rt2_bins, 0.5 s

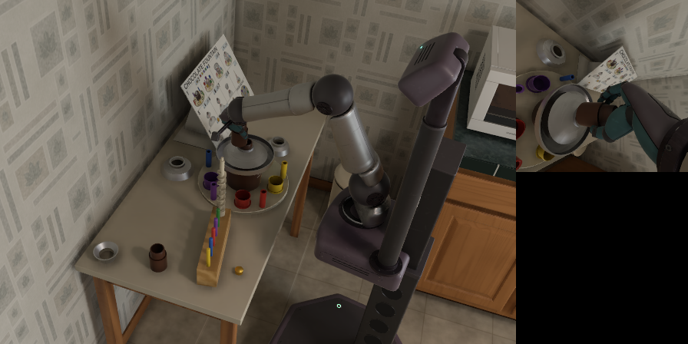R 536 -106 260, -20 -45 -87, 92 -40 0, 46, tips 15 15 124, 24 76 125, 6 76 125, -10 43 56, -22 42 51. Base. Camera -117 1192 1398, 30 -68 -67, -89 -46 7

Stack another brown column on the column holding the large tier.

0 125 109 117 128 128 134 172 128 128 128 128 128 128 128 128 128 128 128 128 128 128 128 128 128 128
